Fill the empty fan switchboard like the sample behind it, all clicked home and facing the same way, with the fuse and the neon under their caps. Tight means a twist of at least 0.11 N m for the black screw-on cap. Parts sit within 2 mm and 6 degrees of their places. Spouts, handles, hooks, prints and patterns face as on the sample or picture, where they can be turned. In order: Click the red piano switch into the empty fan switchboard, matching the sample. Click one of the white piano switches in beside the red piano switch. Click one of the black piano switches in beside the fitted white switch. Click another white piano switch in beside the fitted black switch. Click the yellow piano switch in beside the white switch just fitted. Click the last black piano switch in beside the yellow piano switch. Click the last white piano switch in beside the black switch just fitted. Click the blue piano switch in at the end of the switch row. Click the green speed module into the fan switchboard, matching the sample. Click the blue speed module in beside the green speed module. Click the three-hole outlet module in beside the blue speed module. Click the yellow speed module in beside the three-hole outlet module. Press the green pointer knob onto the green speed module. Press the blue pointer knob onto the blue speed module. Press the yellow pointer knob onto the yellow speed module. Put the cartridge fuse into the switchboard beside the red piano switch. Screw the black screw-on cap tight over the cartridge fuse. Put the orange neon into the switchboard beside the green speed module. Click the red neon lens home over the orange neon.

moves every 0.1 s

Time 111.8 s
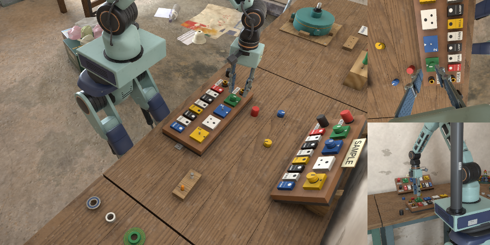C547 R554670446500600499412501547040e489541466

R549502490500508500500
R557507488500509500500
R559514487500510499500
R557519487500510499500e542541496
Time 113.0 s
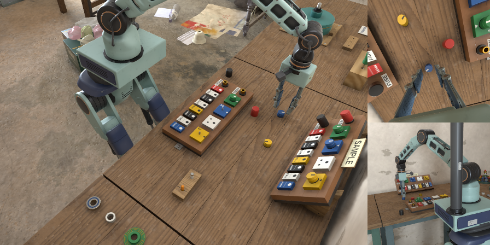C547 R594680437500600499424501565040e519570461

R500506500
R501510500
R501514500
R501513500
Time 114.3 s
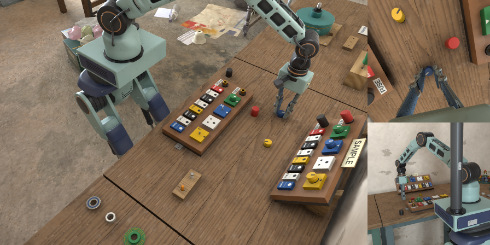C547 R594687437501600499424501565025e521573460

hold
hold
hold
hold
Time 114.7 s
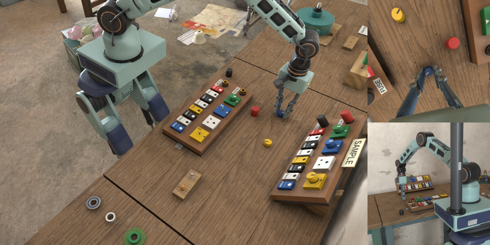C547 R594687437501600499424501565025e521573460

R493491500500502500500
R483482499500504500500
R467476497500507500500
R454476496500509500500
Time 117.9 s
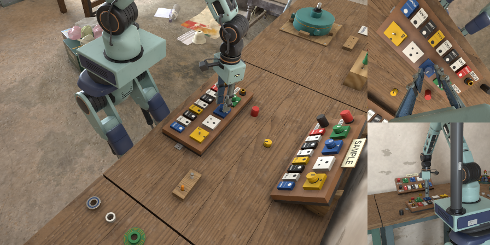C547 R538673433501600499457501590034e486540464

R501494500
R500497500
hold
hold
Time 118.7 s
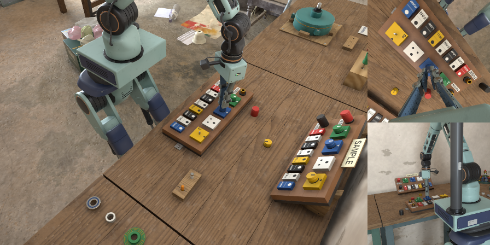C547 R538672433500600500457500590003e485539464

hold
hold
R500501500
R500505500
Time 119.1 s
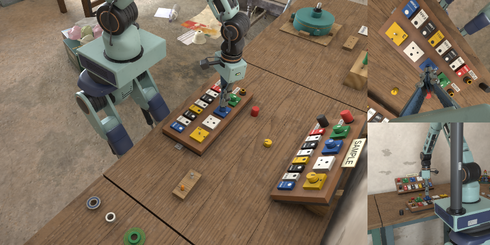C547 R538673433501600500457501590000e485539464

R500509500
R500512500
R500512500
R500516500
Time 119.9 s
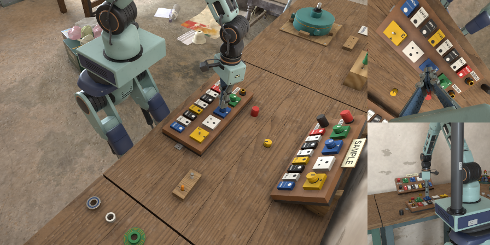C547 R538674433501600499457501590000e487540464

R500505500
R499497500
R499490500500500500534
R499486500
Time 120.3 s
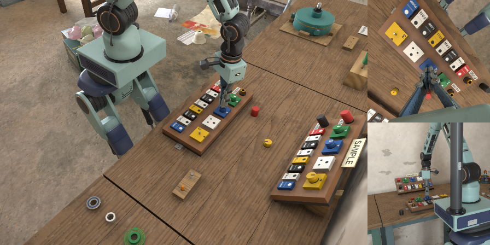C547 R538672433501600500457501590005e485539465

R500488500
R501494500
hold
hold
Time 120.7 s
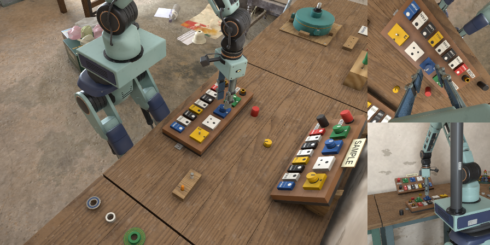C547 R538670433501600500457501590040e484538466

hold
R507502494500507500500
R516504487500516500500
R529508476500529500500
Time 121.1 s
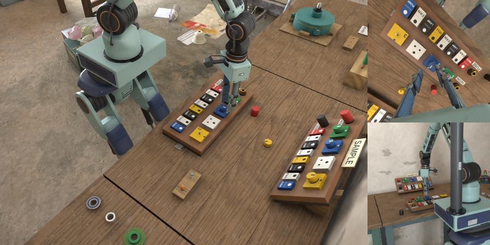C547 R542671429501600500473501596040e487540465

R539511467500540500500
R546515462500546500500
R547516460500548500500
R547515460499548499500
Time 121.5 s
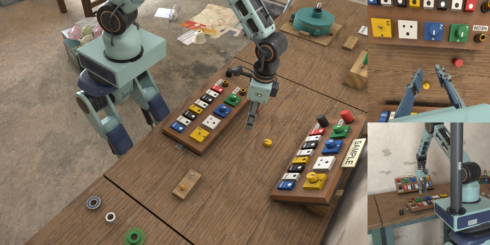C547 R562677413499600500540500592040e505554459

R544513463499545499500
R533509473499534499500
R521505483499521499500
R510502492499510498500
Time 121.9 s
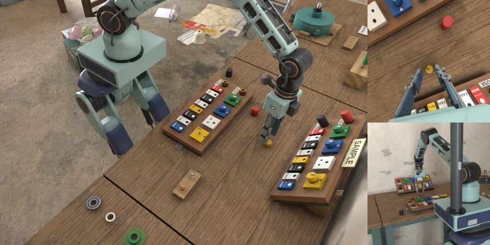C547 R574680402500600500576501566040e516569455

R503501497500503499500
hold
hold
R500505500
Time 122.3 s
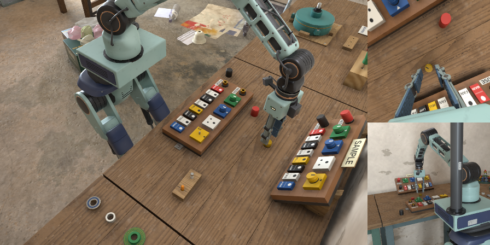C547 R574680402500600500576500565040e516569454

R500511499
R500514499
R500513499
R500510500e503505502
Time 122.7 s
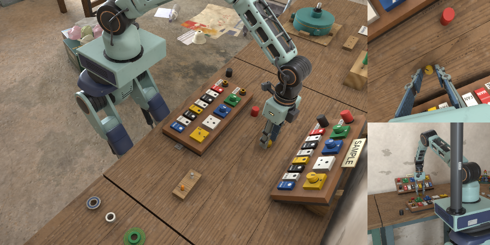C547 R574686402500600500576500565040e518572453

R500506500
R501502500
hold
hold
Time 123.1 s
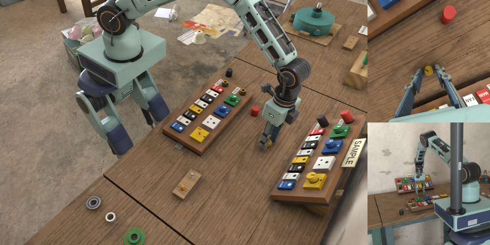C547 R574687402500600500576500565040e519573454

R500500500499499500474
hold
R500500500500500499500
hold
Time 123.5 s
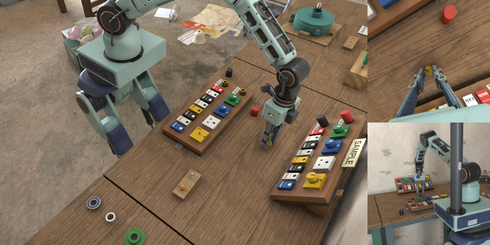C547 R574687401501600499576500565025e518573454

hold
hold
hold
hold
R494493501500492501500
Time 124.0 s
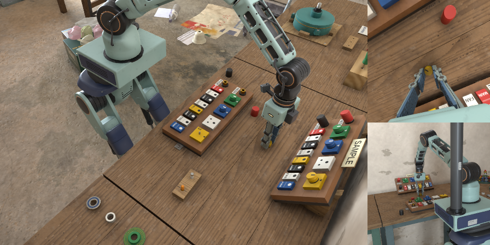C547 R574687401501600499576500565024e518573454

R486486501500482501500
R474481501500468500500
R465481501500457500500
R461480501500450500500
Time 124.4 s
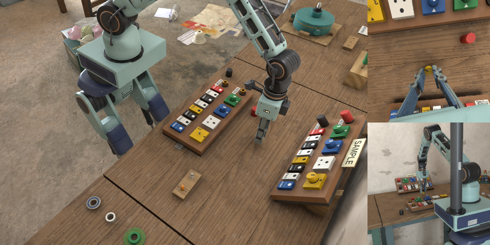C547 R564680402501600499540501591024e510562453

R460481502500447501500
R459484502500447501500
R459487502501447501500
R459492502501447501500e469481495
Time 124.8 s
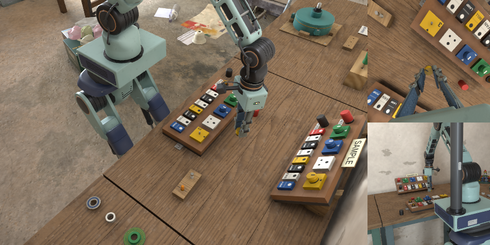C547 R547673403501600499463501593024e494549449

R459496502500447501500
R460499502500447501500
R460500501500448501500
R461500502500449501500
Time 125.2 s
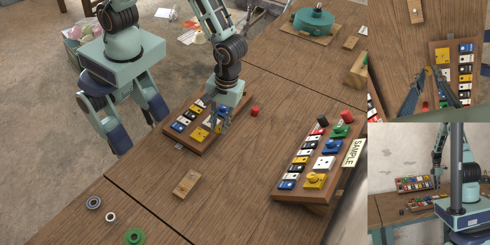C547 R529672404501600499408501539024e480542448

R463500502500452500500
R471500501500462500500
R482500501500475501500
R492500500500487501500
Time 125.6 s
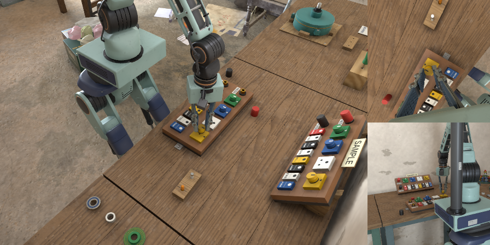C547 R516672405501600499401501484024e471539447

hold
hold
hold
R500502501500502500500
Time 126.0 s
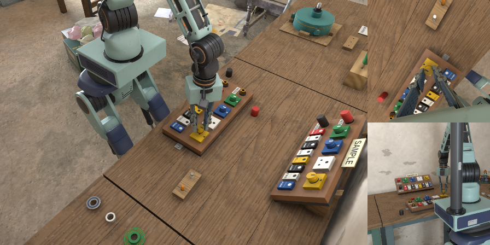C547 R516672405500600499402500480024e471539447

R499504501500503500500
R499506500
R500506500
R500508500
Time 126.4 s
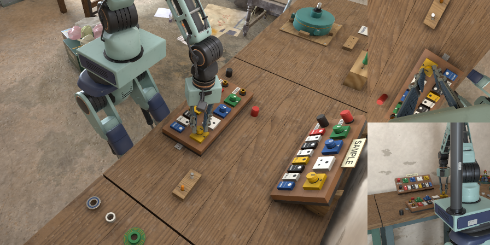C547 R515674405500600499402500483024e472540446

R500509500
R500507500
R500503500500500500510
R500502500
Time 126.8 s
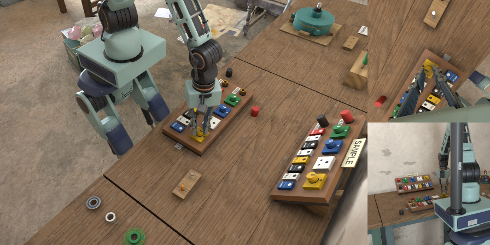C547 R516676405501600499402500483025e473541445

hold
hold
R500499500
R500495500
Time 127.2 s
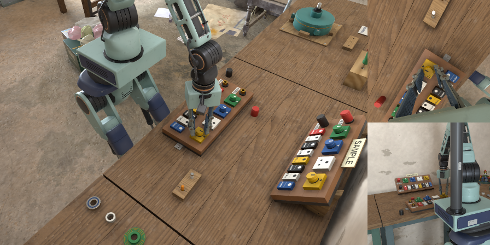C547 R516677405500600499402500483034e473541445

R500491500
R500490499
R500491499
hold
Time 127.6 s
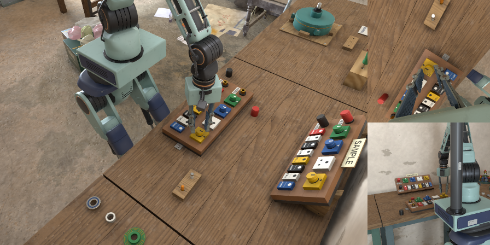C547 R516673405501600499402500483034e471539446

R500498500
hold
R500499500500500500466
hold
R500500500
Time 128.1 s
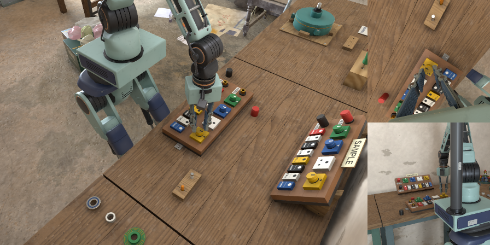C547 R516672405501600499402500483021e471539447

hold
hold
hold
R500503500
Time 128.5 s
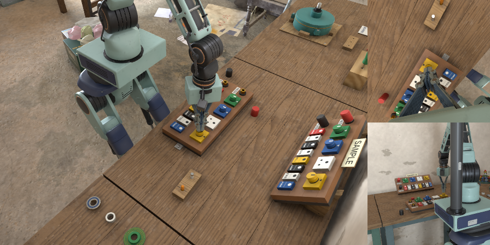C547 R516672405501600499402500483000e471539447

R500507500
R500510500
R500512500
R500514500
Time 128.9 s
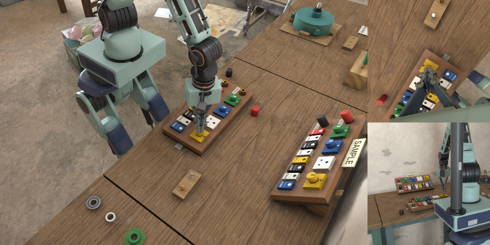C547 R516674405501600499402501483000e472540445

R500517500
R500517500
hold
R500514500
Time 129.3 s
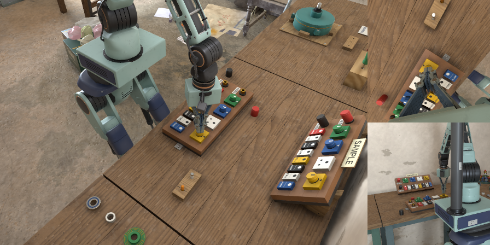C547 R516675405501600499402501483000e472540445

R500508500
R500501500
R500493500
R500487500500500500534
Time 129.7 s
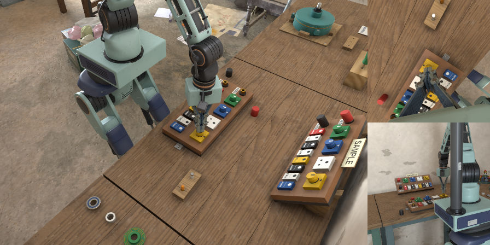C547 R516673405501600499402500483000e471540446

R500486500
R500492500
R500497500
hold
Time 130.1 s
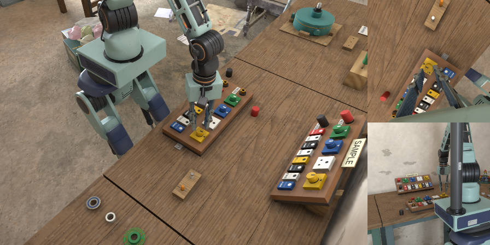C547 R516670405501600499402500483037e469538448

hold
hold
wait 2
R499501494500504500500
R497502485500509500500
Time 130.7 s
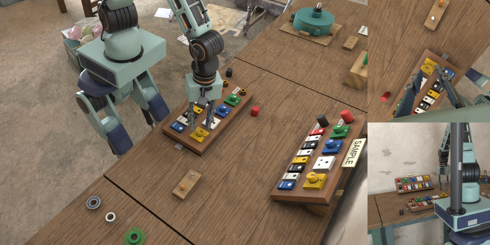C547 R516670404500600499401500485040e470538448

R495504472500516500500
R493507460500523500486
R492508451500529500500e511515477
R491509447500532500500e512518475
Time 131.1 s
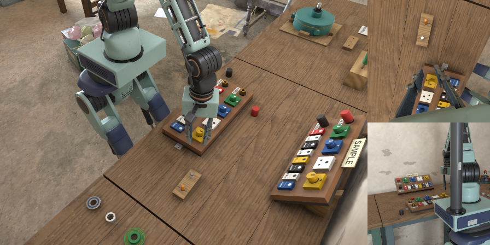C547 R512672388500600500402500517030e473543440

R492508451500530500500e510519476
R492507456500526500500e508518479
R494505468499519500500
R496503480499512500500
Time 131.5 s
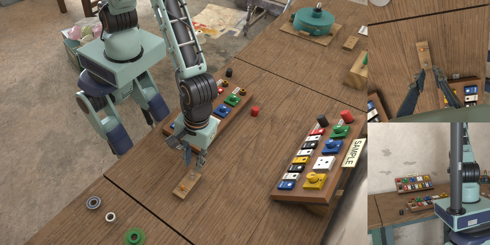C547 R509675369500600500415500553026e476551430

R499501491499505500500
R500500497
R500500501499500500500
R500500501
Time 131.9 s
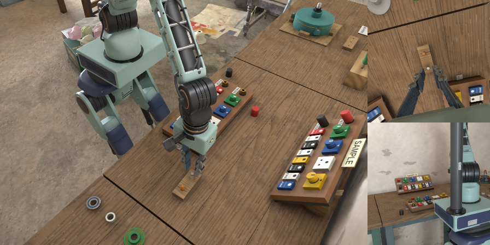C547 R509675367500600499418500557026e477552429

R500501500
R501506499
R501511499
R500513499
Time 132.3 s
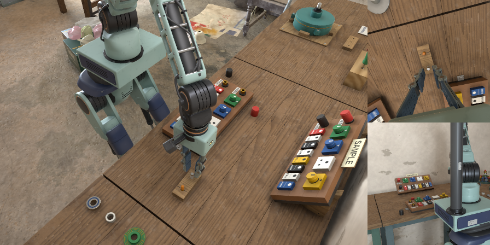C547 R509678367500600499418500557026e477553428

R500513499
R500510500
R500506500
R500502500
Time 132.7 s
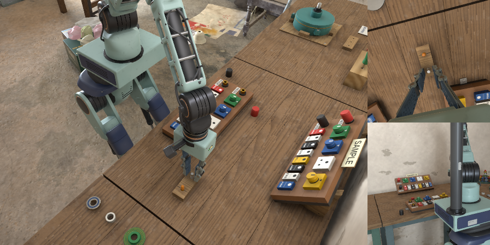C547 R509682366500600499418500557026e478555426

hold
R500500500500500500481
hold
hold
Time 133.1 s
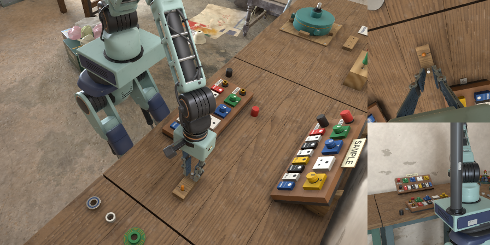C547 R509682366500600499418500557018e478555426

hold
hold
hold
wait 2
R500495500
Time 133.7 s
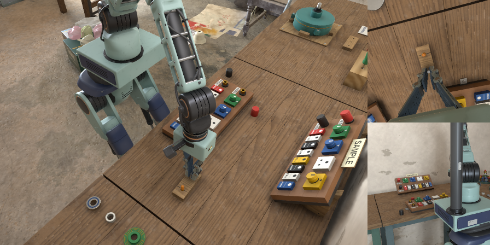C547 R509682366500600499418500557009e478555426

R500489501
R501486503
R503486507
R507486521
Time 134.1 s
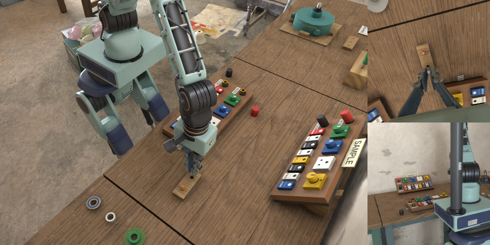C547 R509677368500600499418501557010e477552429

R511486536
R516487549
R518489556500501500500
R520491560
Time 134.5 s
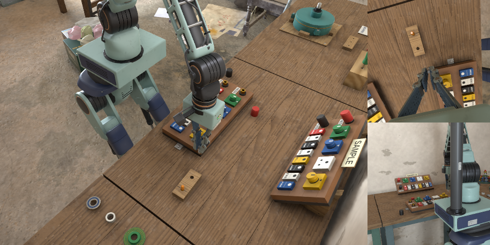C547 R516671387501600498419501558009e477544442

R520493561
R519497559501501500500
R519499559
R520500559
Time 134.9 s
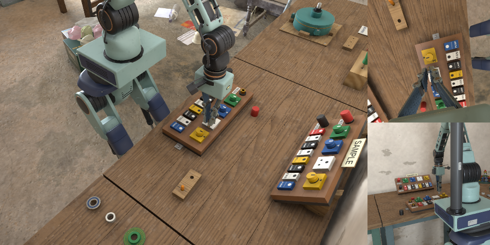C547 R525670413501600499419502559009e477538455

R520500560
R519500560501501500500
R519500559
R519500560
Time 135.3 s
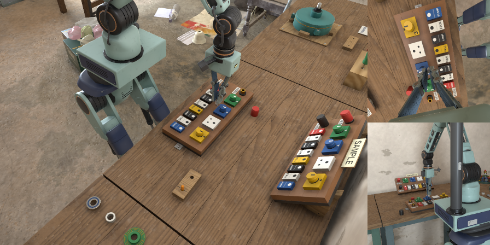C547 R533670439501600499420501560009e478536465

R520500560501501500500
R519500558e510501521
R518500555
R513500541
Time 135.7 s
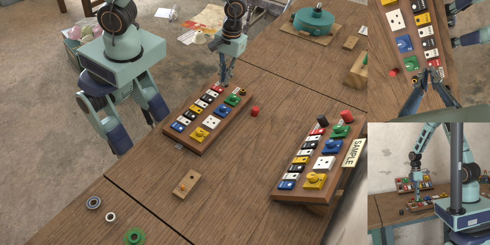C547 R542670464501600499420501561009e481536474

R508500525
R505500512
hold
hold
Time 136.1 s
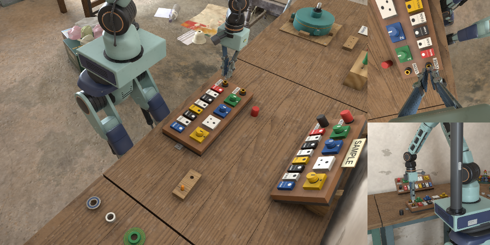C547 R544670472501600499420501561009e483537476

hold
hold
R499502500
R499505500
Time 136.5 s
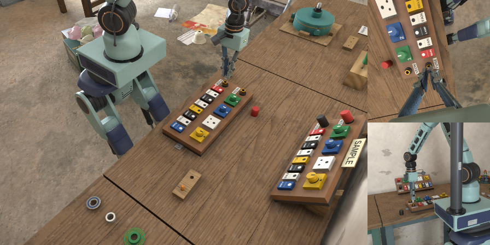C547 R544670471501600500420501560009e483537476

R499506500
R500506500
R500506500
R500505499
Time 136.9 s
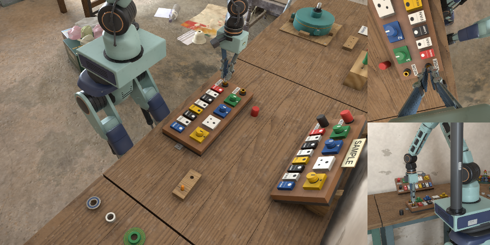C547 R544673471501600500420501561009e485537475

R500503499
R500501500
hold
hold
R500504500
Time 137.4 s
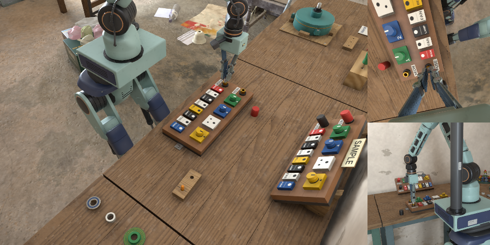C547 R544673471501600500420501561009e485538475

R500507500
R500507500
R500505500
R500503500
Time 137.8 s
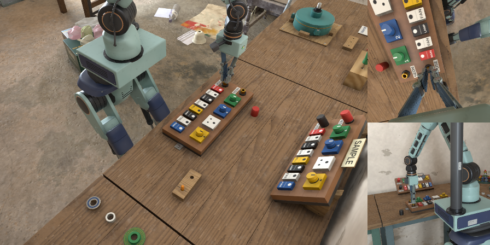C547 R544676471501600500420501561009e487539475

hold
hold
R500501500500500500517
hold
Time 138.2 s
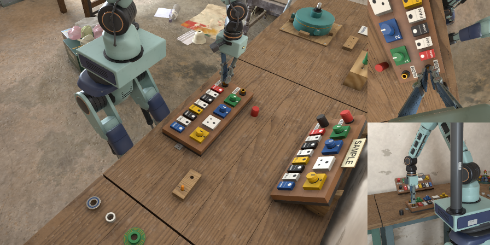C547 R544676471501600500420501560011e487539475

R500500500
hold
R500498501
R501496503500499500500
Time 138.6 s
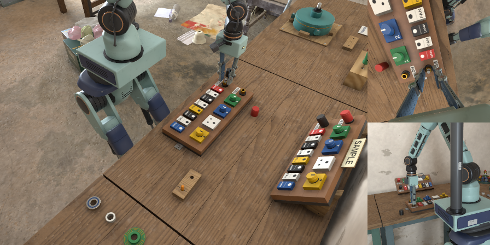C547 R544676471501600500420501561026e487539475

R504495512500493500500
R508495526500484500500
R512498539500477500516
R514503548500471500500
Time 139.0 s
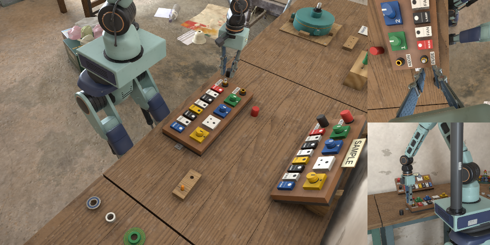C547 R547674482501600500409501542026e488539478

R513506544500473500500
R509506531500481500500
R505504517500489500500
R502502507
